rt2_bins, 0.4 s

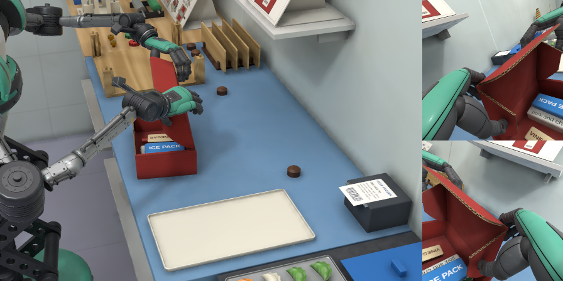R 528 -101 180, 15 50 -86, 78 47 41, 52, tips 17 13 124, 21 80 125, 4 80 125, -12 81 122, -28 83 109. L 531 103 178, 12 -50 -86, -75 52 -41, 52, tips 17 -14 125, 21 -81 126, 4 -80 125, -13 -81 122, -28 -83 109. Base. Camera 389 -1490 975, 13 84 -53, 99 -16 -1

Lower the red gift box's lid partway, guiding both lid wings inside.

0 125 128 128 129 132 124 117 128 128 128 128 128 128 128 128 128 128 128 128 128 128 128 125 128 128 128 133 133 119 127 128 128 128 129 127 128 128 128 128 128 128 128 128 128 128 128 128
